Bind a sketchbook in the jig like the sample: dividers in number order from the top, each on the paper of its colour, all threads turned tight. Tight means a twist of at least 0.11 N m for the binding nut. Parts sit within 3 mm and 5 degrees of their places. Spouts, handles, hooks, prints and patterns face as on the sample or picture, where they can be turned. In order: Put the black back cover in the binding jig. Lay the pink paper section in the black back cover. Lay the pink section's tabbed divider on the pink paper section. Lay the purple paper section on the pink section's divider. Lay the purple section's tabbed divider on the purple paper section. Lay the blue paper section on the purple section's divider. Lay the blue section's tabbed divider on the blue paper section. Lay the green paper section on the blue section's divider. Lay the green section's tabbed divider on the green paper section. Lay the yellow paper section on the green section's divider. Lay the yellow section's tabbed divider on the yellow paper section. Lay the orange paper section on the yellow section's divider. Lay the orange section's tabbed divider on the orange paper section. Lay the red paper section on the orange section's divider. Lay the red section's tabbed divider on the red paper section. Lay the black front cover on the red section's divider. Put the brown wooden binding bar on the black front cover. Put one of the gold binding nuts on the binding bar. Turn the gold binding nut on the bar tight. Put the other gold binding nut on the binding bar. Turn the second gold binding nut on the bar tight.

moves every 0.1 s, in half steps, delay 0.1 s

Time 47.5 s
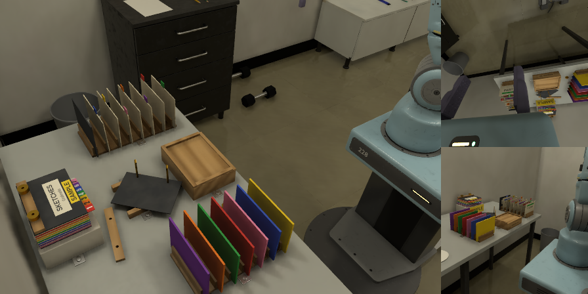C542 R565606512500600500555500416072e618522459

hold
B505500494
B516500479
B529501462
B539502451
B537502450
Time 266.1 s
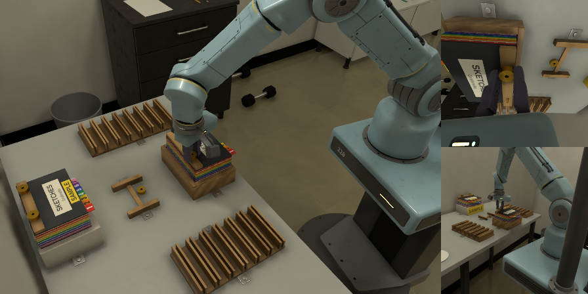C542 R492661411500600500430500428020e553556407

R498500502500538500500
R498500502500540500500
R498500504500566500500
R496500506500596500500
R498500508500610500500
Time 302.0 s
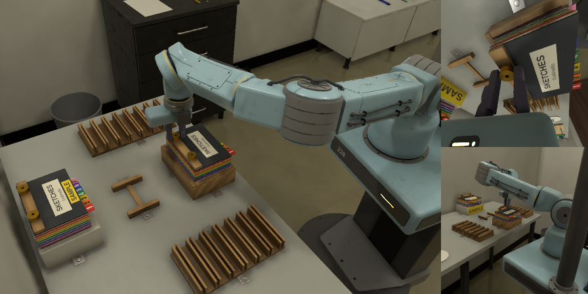C542 R485660430499600499592501540020e546599377

hold
hold
R500500502500496500500
R502500504500482500500
R504500508500466500500
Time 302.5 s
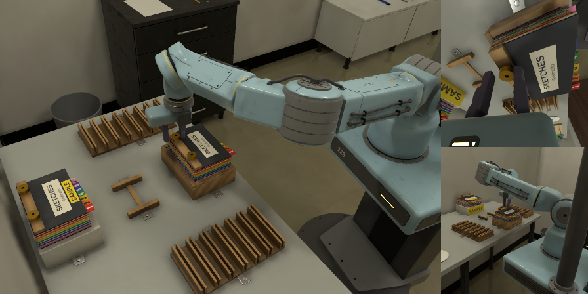C542 R485660430499600499589501546030e546598378

R502500508500444500500
R496500508500424500500
R490500508500406500500
R488498508500394500500
R488498506500390500500e496460532
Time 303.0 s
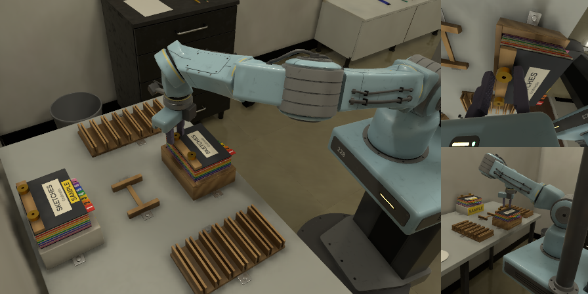C542 R484661433500600499533501594030e545587384

R486498502500388500500
R486500498500388500500
R486500496500388500500
R488500492500388500500
R490500490500388500500
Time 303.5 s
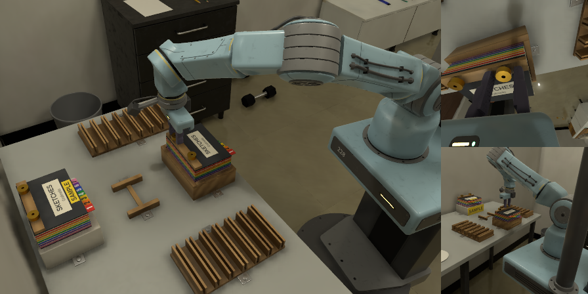C542 R480660432499600500441500581030e544579392

R492498488500388500500
R494500486500390500500
R498500486500388498500e502474530
R502500486500388498500e502476528
R504500486500388500500
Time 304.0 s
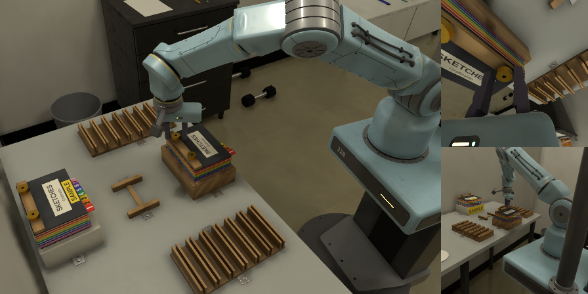C542 R479660429500600500403500476030e545569403

R506500488500388500500
R510500490500390500500
R512500492500388500500
R512500494500388500500
R512500496500388500500
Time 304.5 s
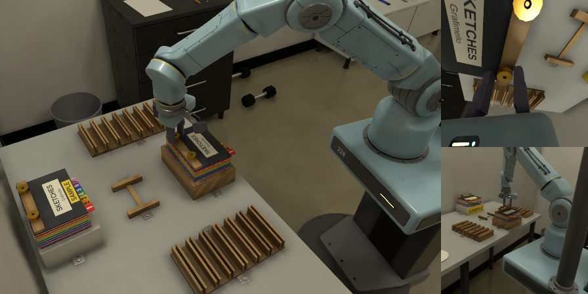C542 R482660426500600500474500403030e546561414

R514500500500388500500
R514500504500390500500
R514498506500390500500
R512500508500388500500e504488540
R510500510500388500500
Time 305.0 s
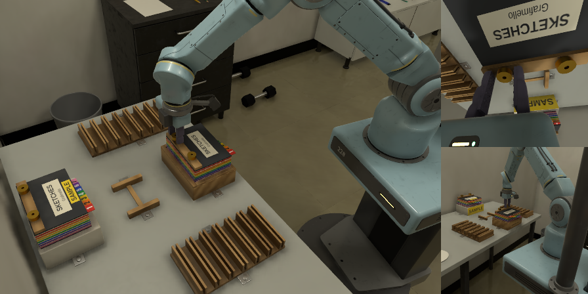C542 R485660428500600500572500431030e547557426

R508500512500388500500
R504500516500388500500
R500500514500388500500
R498502512500390500500
R496500514500390500500
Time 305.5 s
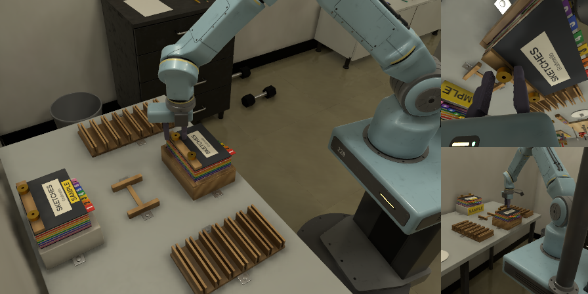C542 R486661431500600501595500530030e547556440

R492500514500388500500
R490500510500392500500
R490500506500400500500
R490500502500414500500
R492502498500436498500
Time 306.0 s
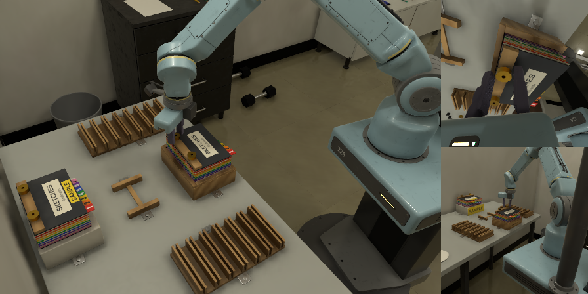C542 R484661434499600501528499596030e546559451

R494500496500456498500e496514522
R498500496498476500500
hold
hold
hold
R500500500500500500482
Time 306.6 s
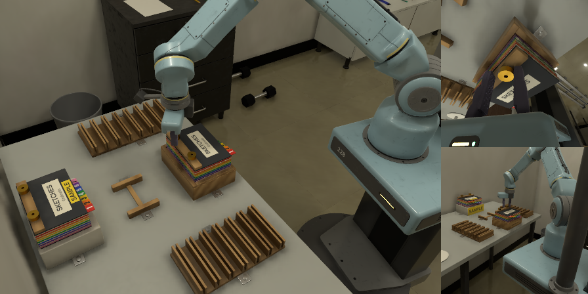C542 R483661433500600501507499600030e545561454

hold
hold
hold
hold
hold
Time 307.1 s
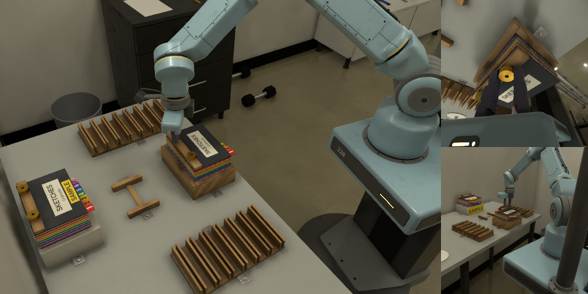C542 R483661433500600501507499600020e545561454

R500500502500504500500
R500500500500518500500
R502500498500534500500
R504500498500556500500
R506500496500578500500
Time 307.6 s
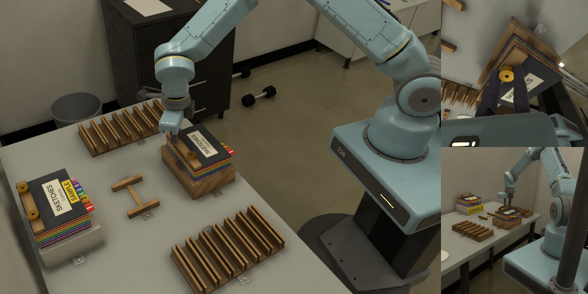C542 R483661433500600501526499597020e546560452

R506500494500594500500
R506500494500604500500
R504500492500612500500
R504500490500612500500
R502500490500612500500
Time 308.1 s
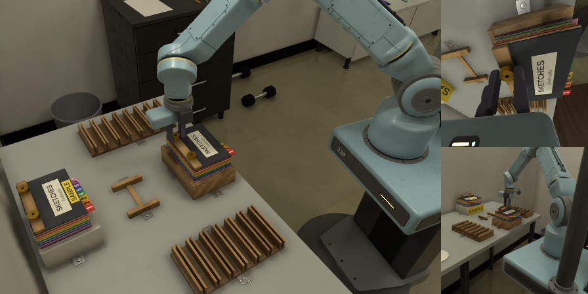C542 R485661431500600500594500534020e547557442

R500500490500610500500
R498500490500610500500
R496500492500612500500
R494500492500614498500
R494500494500612498500
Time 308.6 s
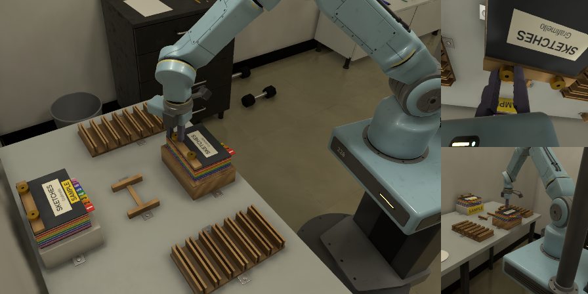C542 R484661429499600500576501435020e547557429

R492500496500612500500
R492500496500612500500
R492500498500612498500
R492500500500612498500
R492500502500612500500
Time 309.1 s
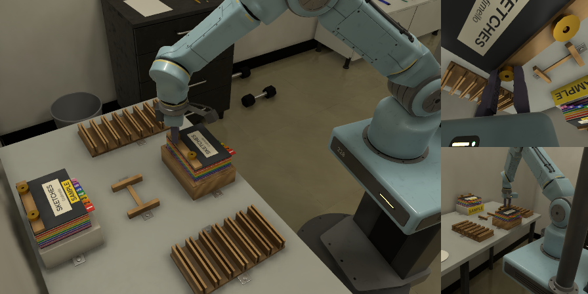C542 R482660428499600500478500402020e546560417

R494500504500610500500
R494500506500612500500
R496500508500612500500
R498500508500612500500
R500500510500610500500e496528458
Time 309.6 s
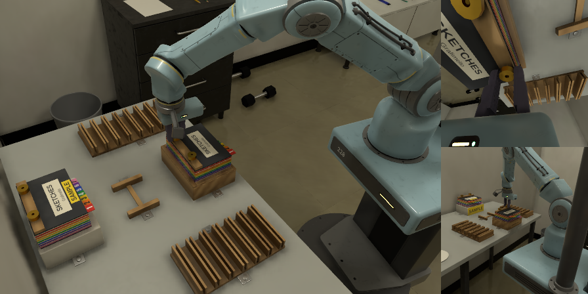C542 R480660429499600500404499472020e545566406

R502500510500610500500e498528458
R504500510500612500500e498530460
R506500508500612500500
R506500508500610500500
R508500506500610500500
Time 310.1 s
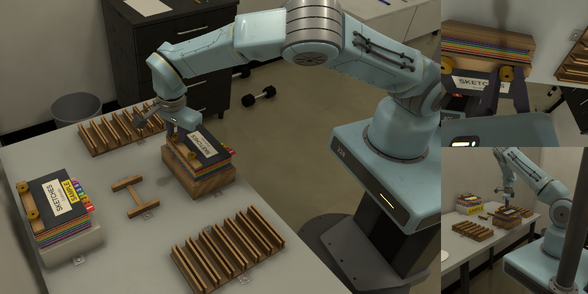C542 R481661431499600499429500570020e545574395

R510500504500612500500
R510500502500612500500
R510500500500612500500
R510500498500612500500
R508500498500610500500
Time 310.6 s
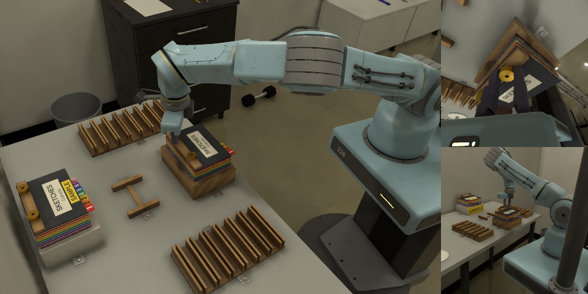C542 R483661431499600499527501596020e545585385

R508500496500600500500
R506500496500586500500
R504500496500566500500e502542476
R502500498500544500500e500550478
R502500498500524500500
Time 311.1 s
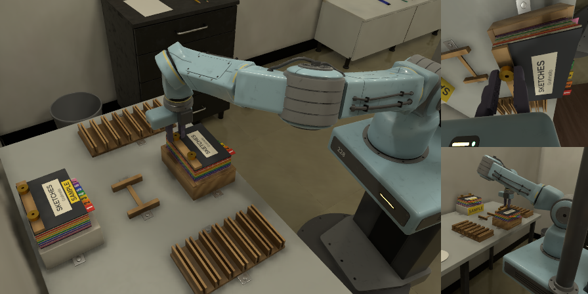C542 R485661430499600499588501547020e546597378

hold
hold
R500500500502498500510
hold
R500500500500500500500
